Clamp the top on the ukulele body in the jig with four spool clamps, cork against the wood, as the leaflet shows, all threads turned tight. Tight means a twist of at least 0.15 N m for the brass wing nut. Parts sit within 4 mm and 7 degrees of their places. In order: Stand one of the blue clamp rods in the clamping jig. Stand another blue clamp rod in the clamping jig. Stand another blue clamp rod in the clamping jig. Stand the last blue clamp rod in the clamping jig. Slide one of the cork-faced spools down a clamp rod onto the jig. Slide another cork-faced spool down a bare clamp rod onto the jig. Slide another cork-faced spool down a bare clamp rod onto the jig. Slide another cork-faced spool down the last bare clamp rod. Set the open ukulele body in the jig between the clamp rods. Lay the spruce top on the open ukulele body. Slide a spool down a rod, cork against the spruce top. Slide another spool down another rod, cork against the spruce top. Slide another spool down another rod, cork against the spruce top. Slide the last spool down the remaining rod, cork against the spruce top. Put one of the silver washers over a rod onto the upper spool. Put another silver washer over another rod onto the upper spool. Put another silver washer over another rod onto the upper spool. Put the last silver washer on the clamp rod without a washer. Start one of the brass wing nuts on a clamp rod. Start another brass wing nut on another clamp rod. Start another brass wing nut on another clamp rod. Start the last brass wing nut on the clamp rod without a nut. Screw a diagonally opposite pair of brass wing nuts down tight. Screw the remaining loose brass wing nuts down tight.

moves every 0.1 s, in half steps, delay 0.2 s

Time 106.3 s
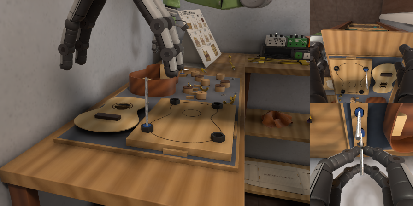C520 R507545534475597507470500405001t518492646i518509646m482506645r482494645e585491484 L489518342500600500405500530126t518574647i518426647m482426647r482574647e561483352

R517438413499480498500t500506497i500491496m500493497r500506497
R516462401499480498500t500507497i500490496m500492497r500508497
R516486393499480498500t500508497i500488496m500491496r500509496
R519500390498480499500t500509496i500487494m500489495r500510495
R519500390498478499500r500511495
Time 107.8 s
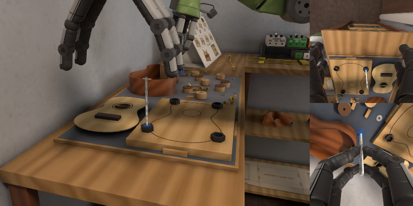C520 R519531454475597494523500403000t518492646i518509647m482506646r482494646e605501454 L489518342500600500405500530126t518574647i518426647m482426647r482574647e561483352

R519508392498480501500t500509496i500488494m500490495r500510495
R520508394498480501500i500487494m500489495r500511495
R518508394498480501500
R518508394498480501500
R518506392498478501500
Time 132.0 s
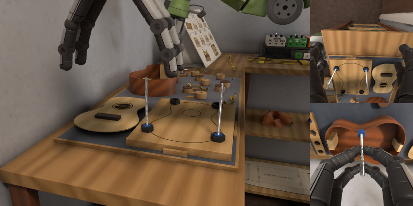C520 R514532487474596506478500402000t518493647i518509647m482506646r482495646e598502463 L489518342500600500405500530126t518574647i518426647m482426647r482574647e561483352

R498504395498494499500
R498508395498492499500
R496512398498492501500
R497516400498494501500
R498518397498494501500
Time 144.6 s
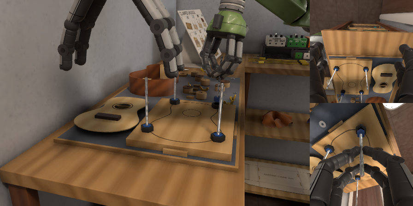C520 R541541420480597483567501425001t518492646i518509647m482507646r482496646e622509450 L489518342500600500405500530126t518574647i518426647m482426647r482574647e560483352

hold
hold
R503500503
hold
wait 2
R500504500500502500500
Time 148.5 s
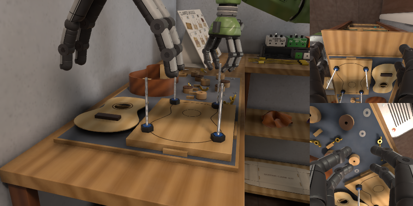C520 R554548462496600495565499424032t518476647i518524647m482524646r482476647e630505452 L489518342500600500405500530126t518574647i518426647m482426647r482574647e560483352

R516548545507500494500
R510530524
R504510509
hold
hold
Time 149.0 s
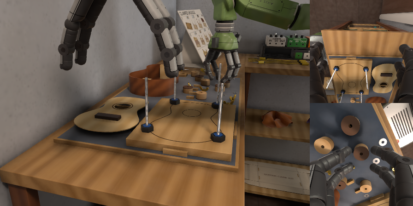C520 R558559475501600499565499424032t518476647i518524647m482524646r482476647e630507452 L489518342500600500405500530126t518574647i518426647m482426647r482574647e560483352

hold
R502514499501500502500
R502528499
R502532499
R502528499
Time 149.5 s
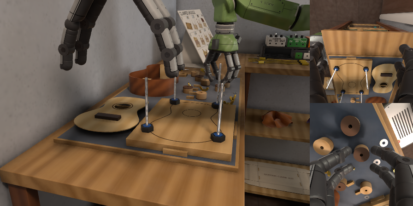C520 R558561475500600500565500424032t518476647i518524647m482524646r482476647e631508452 L489518342500600500405500530126t518574647i518426647m482426647r482574647e560483352

R502518499
hold
hold
hold
Rt500506500i500494500m500495500r500505500
hold
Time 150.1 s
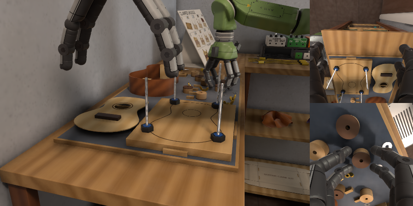C520 R558566475500600500565500424032t518476647i518524647m482524646r482476647e631509451 L489518342500600500405500530126t518574647i518426647m482426647r482574647e560483352

Rt500506500i500494500r500505500
Rt500506500i500494500m500495500r500505500
Rt500506500i500494500m500495500r500505500
Rt500506500i500494500m500495500r500505500
Rt500506500i500494500m500498500r500505500
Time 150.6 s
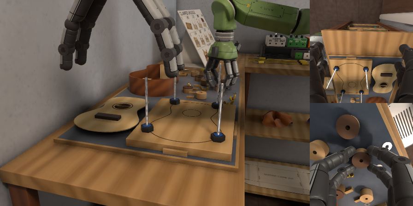C520 R558566475500600500565500424016t518484647i518517647m482518647r482482647e631509451 L489518342500600500405500530126t518574647i518426647m482426647r482574647e560483352

Rt500506500i500494500m500501500r500506500
Rt500507499i500493499
Rt500507499i500492499r500507499
Rr500507499
Rr500508499
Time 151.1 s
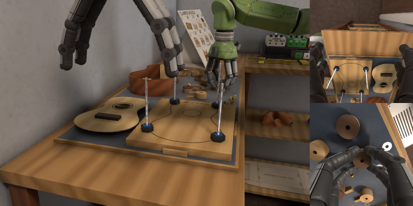C520 R558566475500600500565500424004t519491647i518512648m482518647r482487648e631509451 L489518342500600500405500530126t518574647i518426647m482426647r482574647e560483352

R502500499r500508499
Rt499504498i500491496m500494498r500507497
Rt499508496i500485493m500489496r500512494
Rt499511495i500481491m500484494r500517492
R499488498
R499468496t499505498i500488495m500490497r500512495
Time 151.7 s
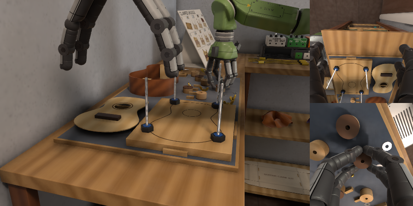C520 R558566475500600500565500424000t519496646i518509648m482517647r482489648e631509451 L489518342500600500405500530126t518574647i518426647m482426647r482574647e560483352

R486452479
R464444449
R448442427i500488495m500490496r500514494
R442442420t499504498i500487494m500489496r500516493
R444444418t499505497i500486493m500487495r500517492
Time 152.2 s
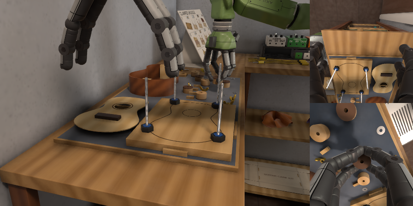C520 R553556467500600500565500424000t520499645i518507647m482516646r482488648e628507452 L490518342500600500405500530126t518574647i518426647m482426647r482574647e560483352

R444444418i500485493
R444444418
R444442419
R444442419
R444446418
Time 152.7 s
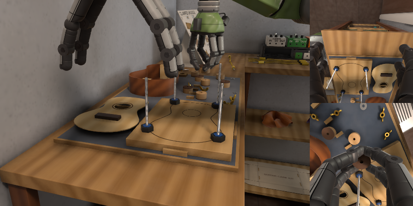C520 R537541446500600501565500424000t520500644i518506647m482515646r482487648e612502451 L489518342500600500405500530126t518574647i518426647m482426647r482574647e561484352

R441454416
R438464413
R438474411
R437482409
R437486409
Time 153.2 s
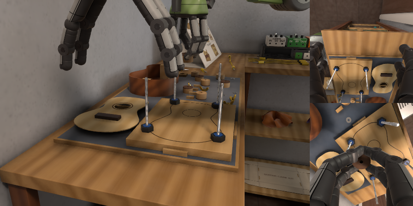C520 R520529423500600501565500424000t520500644i518506647m482515646r482487648e593493443 L489518342500600500405500530126t518574647i518426647m482426647r482574647e561484352

R435486409499502502500
R435486409
R435486409
R442488418
R451494430
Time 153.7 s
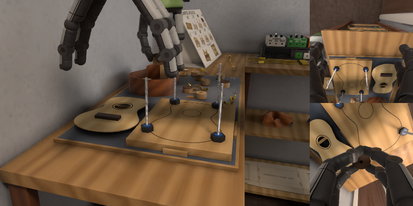C520 R503526399501600501565500424000t520500644i518506647m482515646r482487648e573483429 L489518342500600500405500530126t518574647i518426647m482426647r482574647e561484352

R467498453
R484500479
hold
hold
hold
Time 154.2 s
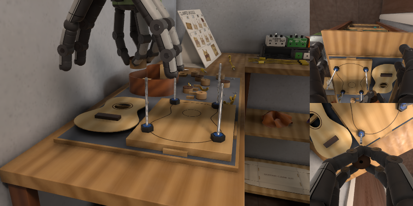C520 R493525385501600501565500424000t520500644i518506647m482514646r482487648e562469419 L489518342500600500405500530126t518574647i518426647m482426647r482574647e561483353

hold
hold
R505500503
hold
hold
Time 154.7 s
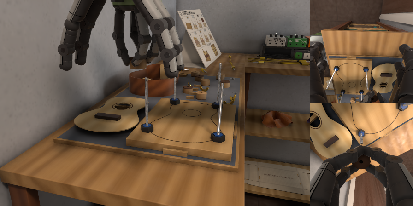C520 R493525385500600500565500424000t520500644i518506647m482514646r482487648e562470419 L489518342500600500405500530126t518574647i518426647m482426647r482574647e561483352

hold
R516510512
R526520520
R525526518
R513518511
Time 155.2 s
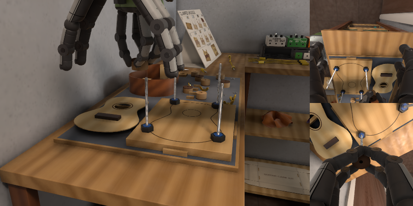C520 R495527387500600500565500424000t520500644i518506647m482514646r482487648e564472420 L489518342500600500405500530126t518574647i518426647m482426647r482574647e561483353

R507510504
hold
hold
R502498501
hold
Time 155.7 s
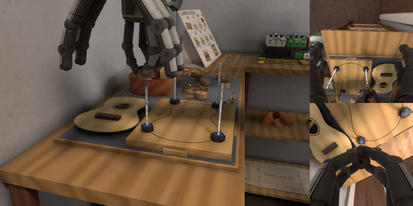C520 R497530388500600500565500424000t520500644i518506647m482514646r482487648e567477422 L489518342500600500405500530126t518574647i518426647m482426647r482574647e561483352

hold
R502502501
R502506501
R502508501
R504506501
hold
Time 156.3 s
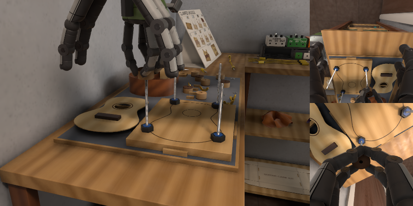C520 R497531388500600500565500424000t520500644i518506647m482514646r482487648e566477422 L489518342500600500405500530126t518574647i518426647m482426647r482574647e561483352

hold
hold
R503498503
hold
hold
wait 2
